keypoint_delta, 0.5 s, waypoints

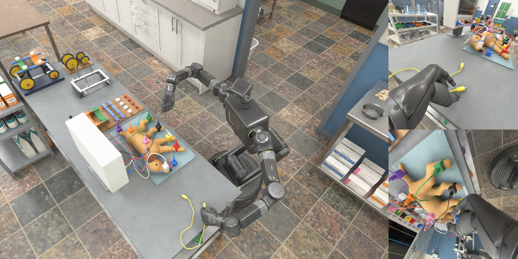R -158 1261 1229, -31 4 -95, 7 100 2, 10, tips 14 29 125, 15 64 125, 6 43 74, -10 40 66, -22 39 59. L 136 1400 617, -1 71 70, 100 0 1, 10, tips 15 -29 125, 15 -64 125, 6 -43 75, -10 -40 66, -22 -39 60. Base. Camera 1446, 3 76 65, 100 -5 0

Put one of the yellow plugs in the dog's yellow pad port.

R470456509574542489549527498t500500500i500500500m500500500r500500500l500500500 L500500499505500501496501501t500500500i500499500m500500500r500500501l500500500 B500500500
